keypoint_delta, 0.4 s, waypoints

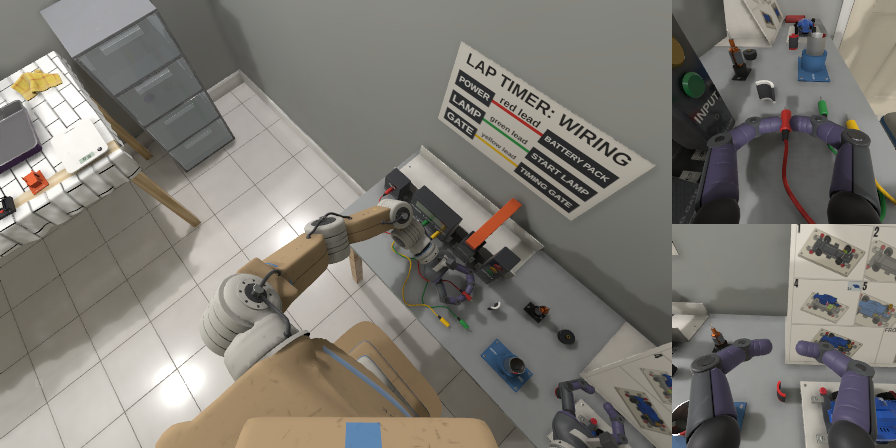R 470 777 -77, 73 31 61, 64 0 -77, 24, tips 0 -21 130, 0 20 130. L 274 887 141, 66 37 -65, -69 -2 -72, 6, tips 0 13 130, 0 -9 130. Base. Camera 917, -8 92 38, 100 9 0

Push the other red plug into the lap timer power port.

R499499500503501496497501503t500500500i500500500 L436464530545490543528492541t500484488i500526479 B500499500
